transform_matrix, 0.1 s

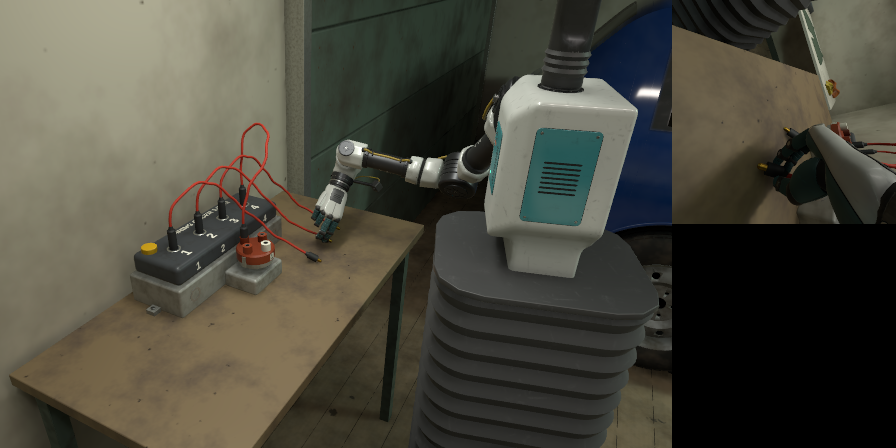R 455 -379 851, 41 6 -91, -15 99 0, 9, tips 13 34 124, 25 59 126, 5 57 125, -10 41 57, -22 41 52. Base. Camera 182 881 1567, 16 -87 -47, -98 -20 3
matrix: -0.899 -0.146 0.412 0.455 -0.134 0.989 0.059 -0.379 -0.416 -0.002 -0.909 0.851; gripper: 0.009; thumb: 0.013 0.034 0.124; index: 0.025 0.059 0.126; middle: 0.005 0.057 0.125; ring: -0.010 0.041 0.057; little: -0.022 0.041 0.052
base: 0.000 0.000 0.000

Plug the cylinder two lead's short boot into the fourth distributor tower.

matrix: -0.898 -0.143 0.417 0.457 -0.129 0.990 0.061 -0.376 -0.421 0.001 -0.907 0.875; gripper: 0.000; thumb: 0.018 0.063 0.112; index: 0.021 0.041 0.119; middle: 0.006 0.043 0.119; little: -0.022 0.042 0.051
